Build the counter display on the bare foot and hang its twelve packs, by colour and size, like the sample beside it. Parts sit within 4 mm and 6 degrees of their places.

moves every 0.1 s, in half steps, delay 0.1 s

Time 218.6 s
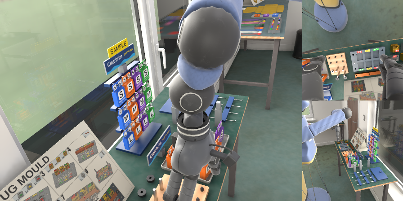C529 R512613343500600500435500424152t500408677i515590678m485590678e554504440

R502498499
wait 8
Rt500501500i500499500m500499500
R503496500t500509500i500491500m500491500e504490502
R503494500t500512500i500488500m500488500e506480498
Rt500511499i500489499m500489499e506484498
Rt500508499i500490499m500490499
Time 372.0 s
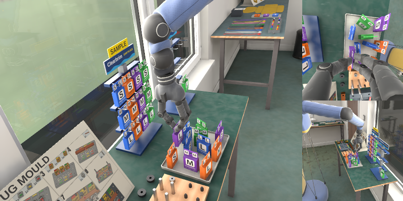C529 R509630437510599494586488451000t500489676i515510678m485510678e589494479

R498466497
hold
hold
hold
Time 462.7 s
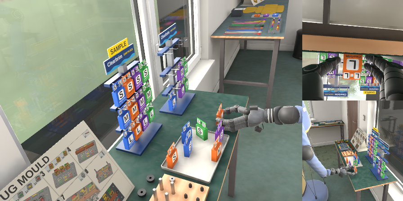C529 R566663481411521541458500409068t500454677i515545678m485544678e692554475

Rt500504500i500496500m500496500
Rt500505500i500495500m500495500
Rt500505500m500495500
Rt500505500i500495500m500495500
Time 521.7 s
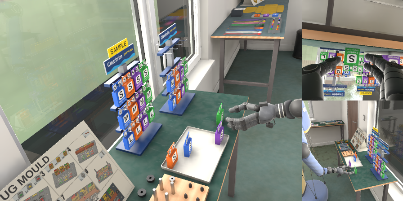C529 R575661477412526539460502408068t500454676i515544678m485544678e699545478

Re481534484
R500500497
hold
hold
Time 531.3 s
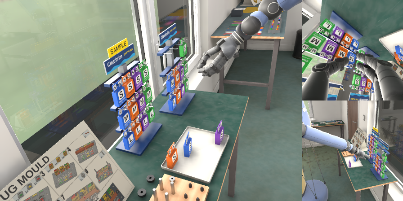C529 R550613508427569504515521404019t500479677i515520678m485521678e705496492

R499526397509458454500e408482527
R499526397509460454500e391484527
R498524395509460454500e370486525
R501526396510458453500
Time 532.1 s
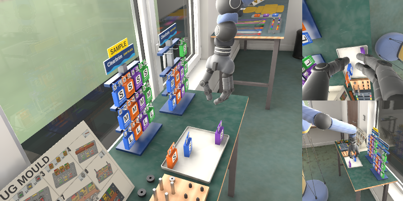C529 R552627464487599489576503435017t500480677i515520678m485519678e657494499

R498536432508476470500e376534479
R499544461505486484500e421522483
R500532483503494493500
R501512494
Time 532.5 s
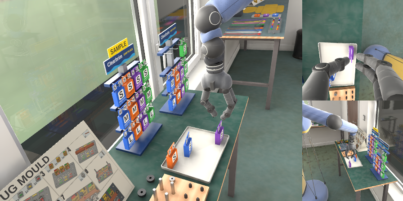C529 R553636450509599494586489450017t500480677i515520678m485519678e632501495

hold
hold
hold
hold
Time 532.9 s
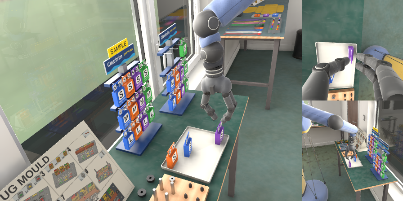C529 R553638450510599494586488450017t500480677i515520678m485519678e630502494

hold
hold
hold
R502516499
R501536502
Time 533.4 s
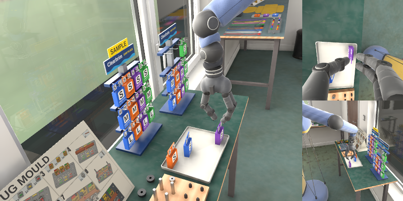C529 R553638450510599494586488450017t500480677i515520678m485519678e630502494

R500542500
R499536498500500500500
R500520497
hold
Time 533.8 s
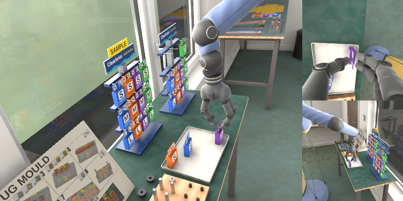C529 R553646450511599494586488450017t500480677i515520678m485519678e629507493

hold
Rt500504500i500496500m500496500
Rt500505500i500495500
Rt500505500i500495500m500495500
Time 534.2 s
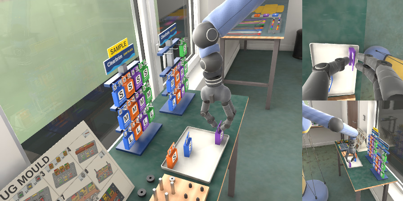C529 R553647450511599494586488450015t500481677i515519678m485518678e629508493

Rt500505500i500495500m500495500
Rt500505500i500495500m500495500
Rt500505500i500495500m500495500
R500494497t500505500i500494500m500495500
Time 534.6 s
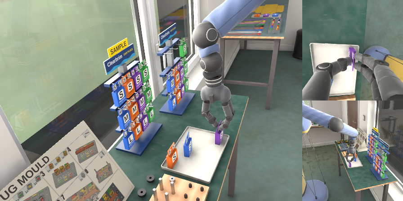C529 R553647450511599494586488450003t500487677i515513678m485512678e629508493

R500480497t500501500i500499500m500499500
R500464497t500504498i500497498m500498499
R502460499t500507496i500495497m500496497
R503466498t500508496i500494497m500494497
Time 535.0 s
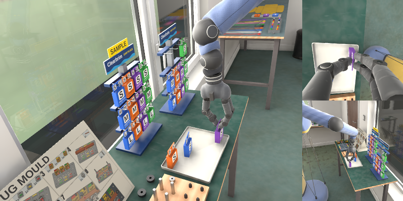C529 R553643450510599494586488450000t500489677i515511679m485511679e630506494

R500478497
Ri500494498m500494498
hold
hold
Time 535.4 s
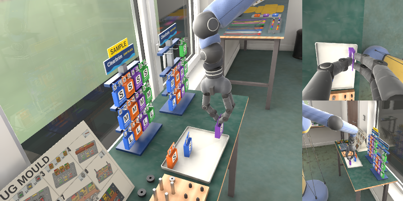C529 R553639450510599494586488450000t500490676i515510678m485511678e631503494

hold
hold
R502498496
hold
R500498497
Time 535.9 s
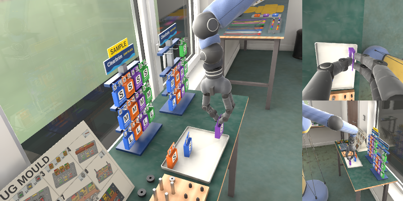C529 R553639450511599494586488450000t500490676i515510678m485510678e631503494

hold
hold
R509500530500498500500e514488505
R520500565e531484509
R524500588500496500500
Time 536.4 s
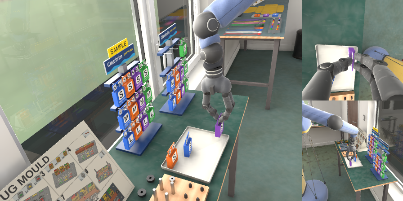C529 R555640455511599494586488451000t500490676i515510678m485510678e631502495

R527502596500496500500
R527502599500496500500
R527504592500496500500
R518518563
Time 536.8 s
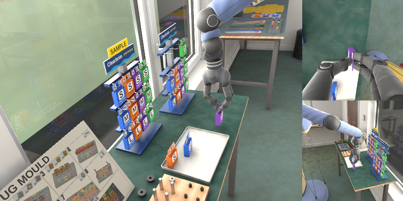C529 R560641476511599493588487454000t500490676i515510678m485510678e641500497

R509534530
R503536508
R500526500e485512496
R500512497e486504498
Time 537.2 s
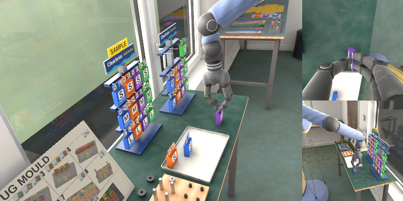C529 R562648483511599493588487454000t500490676i515510678m485510678e642503497

Re494502499
hold
R502500496
Rt500505498i500495498m500496498
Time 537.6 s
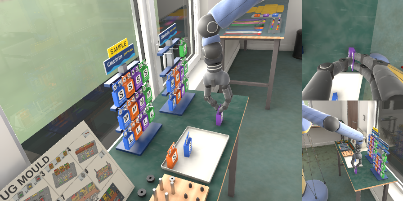C529 R562648483511599494588487454000t500490676i515510678m485510678e641502497

Rt500502499i500498499m500498499
Rt500499500i500501500m500501500
Rt500498500i500502500m500502500
Rt500497500i500503500m500503500
Rt500496500i500504500m500504500
Rt500494500i500505500m500504500
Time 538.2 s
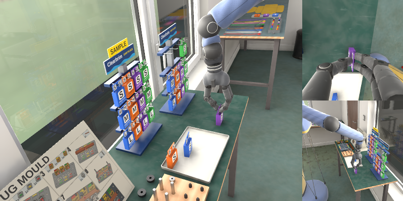C529 R562649483511599494588487454002t500488676i515513678m485513678e641502497

Ri500503500
hold
hold
R500492497t500495500i500504499m500505500
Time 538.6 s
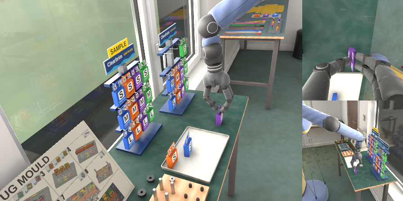C529 R562649483511599494588487454012t500482676i515517678m485516678e641502497

R505470496500502503500t500487500i500513499m500513500
R509450496497508510500t500480500i500520500m500520500
R520460490495520524500t500477500i500523500m500523500e596482510
R531482485492532533500i500517500m500517500e634494504
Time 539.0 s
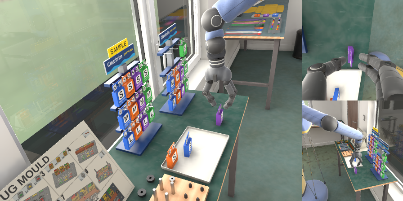C529 R563642483505600492586491450042t500466676i515531678m485531678e647500498

R537496483491538539500i500510500e659512494
R537500483492540543500e666516484
R536504481490540544500e662514474
R533506481488540545500e647512468
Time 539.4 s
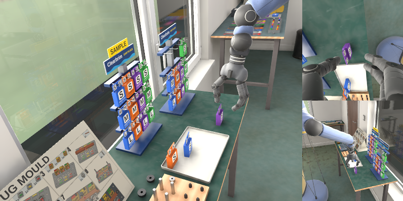C529 R570642479475596489569510428067t500454676i515544678m485544678e679500497

R532512482490542547500
R530518483491542549500
R527524486490540547500
R522526486491538546500
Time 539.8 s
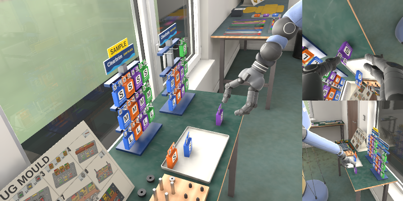C529 R576645476443582495539521410067t500454676i515544678m485544678e706503491

R517530490492538543500
R513532493492540543500
R504534495493540545500
R499536496493540545500
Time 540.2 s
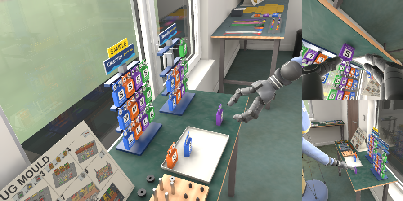C529 R578651475422561509505521402068t500454676i515544678m485544678e713512486

R494536499491540546500e458614476
R490536500491542546500
R486536498493542545500
R489532495494538539500
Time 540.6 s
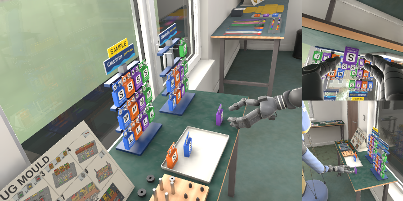C529 R576659476412536530471510405068t500454676i515544678m485544678e706534481

R492524496495530531500
R496512498498518518500
R499504496
hold
